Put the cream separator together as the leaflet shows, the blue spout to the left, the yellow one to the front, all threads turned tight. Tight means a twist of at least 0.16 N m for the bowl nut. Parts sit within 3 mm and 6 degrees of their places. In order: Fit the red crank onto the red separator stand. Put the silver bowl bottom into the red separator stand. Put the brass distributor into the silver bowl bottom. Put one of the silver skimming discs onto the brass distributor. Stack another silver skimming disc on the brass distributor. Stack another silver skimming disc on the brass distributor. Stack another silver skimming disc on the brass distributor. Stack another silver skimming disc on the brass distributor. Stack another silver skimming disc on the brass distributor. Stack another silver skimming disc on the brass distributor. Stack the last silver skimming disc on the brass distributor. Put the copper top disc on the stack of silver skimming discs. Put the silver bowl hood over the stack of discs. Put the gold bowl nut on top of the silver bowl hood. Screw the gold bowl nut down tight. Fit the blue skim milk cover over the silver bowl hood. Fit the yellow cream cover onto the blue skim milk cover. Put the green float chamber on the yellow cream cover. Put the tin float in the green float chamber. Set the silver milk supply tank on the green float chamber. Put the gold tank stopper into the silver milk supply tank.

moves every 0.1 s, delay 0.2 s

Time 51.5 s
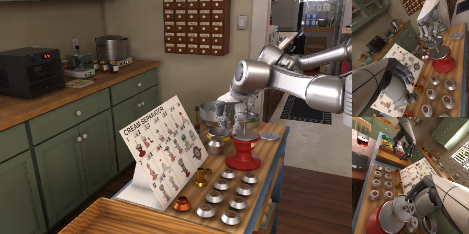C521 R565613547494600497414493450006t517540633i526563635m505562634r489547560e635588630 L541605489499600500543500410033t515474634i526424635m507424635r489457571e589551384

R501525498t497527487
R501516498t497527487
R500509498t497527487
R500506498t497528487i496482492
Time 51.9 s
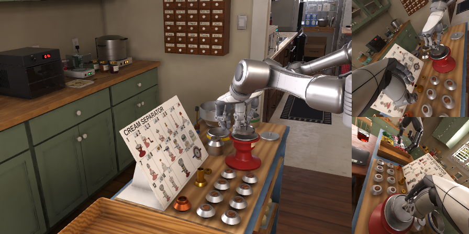C521 R565624547494600497414493450006t517540633i526563635m505562634r489547560e638595629 L541605489499600500543500410033t515474634i526424635m507424635r489457571e589551384

R501505498t497529486m501487493
R501504498t497530486i496481492
Rt497530486
Rt497530486i495482492m499487494
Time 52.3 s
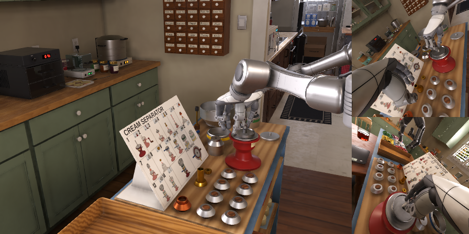C521 R565626547494600497414493450006t517540633i527562635m507562634r489547560e640597629 L541605489499600500543500410033t515474634i526424635m507424635r489457571e589551384

R501500498500500500500t497529486i494483492
Rt497528487i495484493m498488494
R501501498t498514495i498491497m499494497 L497506500500501500500t499503500i500497500m500497500
Rt500499500i501499500m501500500 L492516504500502499500
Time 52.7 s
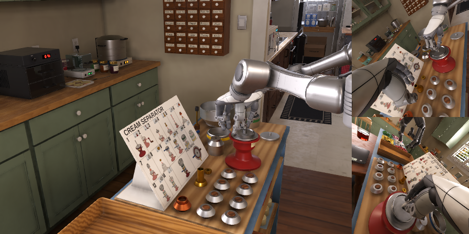C521 R565626547493600497414493450007t517540633i526563635m507563635r489547560e640597629 L541605489499600500543500410033t515474634i526424635m507424635r489457571e589551384

Ri501500500m501501500 L485526510500503499500
Rt500499500m501501500 L480534513500504500500
Ri500500499 L478538515501505501500
Rt500499500i500501500m500501500 L478540516501505501500
